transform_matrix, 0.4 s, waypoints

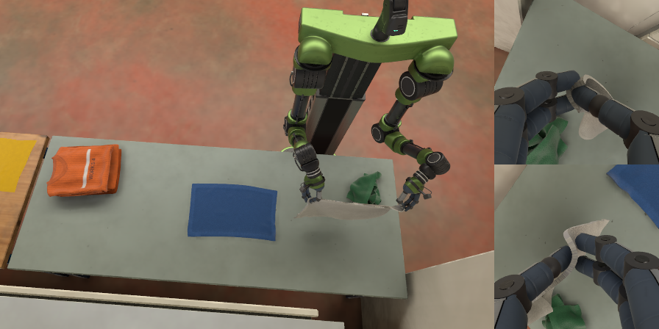R 489 -148 1159, 37 0 -93, -59 -77 -24, 0, tips 0 -10 146, 12 7 148, -12 5 148. L 487 263 1157, 56 -8 -82, 27 -92 27, 0, tips 0 4 140, 12 -6 144, -12 -5 144. Base. Camera 986 -404 2599, -40 -2 -91, -9 100 2
right matrix: 0.714 -0.593 0.372 0.489 -0.640 -0.769 0.003 -0.148 0.284 -0.240 -0.928 1.159; gripper: 0.000; thumb: 0.000 -0.010 0.146; index: 0.012 0.007 0.148; middle: -0.012 0.005 0.148
left matrix: 0.781 0.268 0.564 0.487 0.373 -0.925 -0.077 0.263 0.501 0.270 -0.822 1.157; gripper: 0.000; thumb: 0.000 0.004 0.140; index: 0.012 -0.006 0.144; middle: -0.012 -0.005 0.144
base: 0.000 0.000 0.000

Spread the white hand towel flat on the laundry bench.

right matrix: 0.714 -0.593 0.373 0.497 -0.640 -0.769 0.003 -0.149 0.284 -0.241 -0.928 1.156; thumb: 0.000 0.021 0.129; index: 0.012 -0.016 0.135; middle: -0.012 -0.018 0.136
left matrix: 0.757 0.070 0.650 0.495 0.221 -0.963 -0.152 0.264 0.616 0.259 -0.744 1.155; thumb: 0.000 -0.010 0.132; index: 0.012 0.008 0.137; middle: -0.012 0.008 0.137
